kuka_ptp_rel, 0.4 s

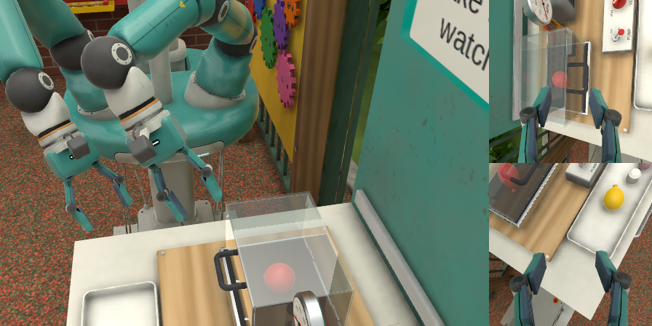R joints -3 25 113 15 15 -45, 558 -125 154, 46 39 -80, 52 -84 -11, 65. L joints -33 60 46 -53 81 35, 653 22 239, 41 42 -81, 0 -88 -47, 50. Torso joints 531. Camera 1172 -18 719, -77 17 -62, 20 98 1

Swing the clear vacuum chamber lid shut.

R: PTP_REL {A1 0.02, A2 0.01, A3 -0.01, A4 0.04, A5 0.01, A6 -0.05}
L: PTP_REL {A1 -0.09, A2 0.17, A3 -0.58, A4 0.06, A5 0.32, A6 -0.28}
